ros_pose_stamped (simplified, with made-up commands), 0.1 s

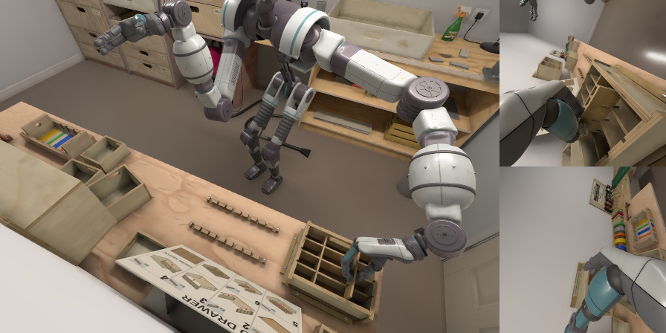R 731 -37 538, 72 69 8, 67 -67 -32, 119, tips 21 -14 152, 30 130 154, 6 130 155. L 608 848 111, 57 10 -81, -32 94 -10, 1, tips 22 -48 153, 30 -68 154, 6 -69 154. Base. Camera 982 757 849, -46 -44 -77, -71 70 3
right_pose: {position: {x: 0.7314, y: -0.0371, z: 0.5382}, orientation: {x: -0.663, y: -0.149, z: -0.628, w: 0.379}}
right_gripper: {position: 0.1190}
right_thumb: {thumb_x: 0.0213, thumb_y: -0.0136, thumb_z: 0.1519}
right_index: {index_x: 0.0299, index_y: 0.1296, index_z: 0.1536}
right_middle: {middle_x: 0.0058, middle_y: 0.1303, middle_z: 0.1545}
left_pose: {position: {x: 0.6083, y: 0.8477, z: 0.1110}, orientation: {x: -0.168, y: 0.937, z: 0.001, w: 0.305}}
left_gripper: {position: 0.0007}
left_thumb: {thumb_x: 0.0215, thumb_y: -0.0475, thumb_z: 0.1531}
left_index: {index_x: 0.0299, index_y: -0.0678, index_z: 0.1541}
left_middle: {middle_x: 0.0061, middle_y: -0.0695, middle_z: 0.1540}
base: {forward: 0.0000, left: 0.0000, turn_left: 0.000}

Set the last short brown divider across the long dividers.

right_pose: {position: {x: 0.7314, y: -0.0370, z: 0.5381}, orientation: {x: -0.663, y: -0.149, z: -0.628, w: 0.379}}
right_thumb: {thumb_x: 0.0213, thumb_y: -0.0135, thumb_z: 0.1519}
left_pose: {position: {x: 0.6083, y: 0.8477, z: 0.1030}, orientation: {x: -0.168, y: 0.937, z: 0.001, w: 0.305}}
left_gripper: {position: 0.0000}
left_thumb: {thumb_x: 0.0233, thumb_y: -0.0650, thumb_z: 0.1472}
left_index: {index_x: 0.0290, index_y: -0.0582, index_z: 0.1504}
left_middle: {middle_x: 0.0066, middle_y: -0.0644, middle_z: 0.1521}
base: {forward: 0.0001, left: 0.0001, turn_left: 0.000}
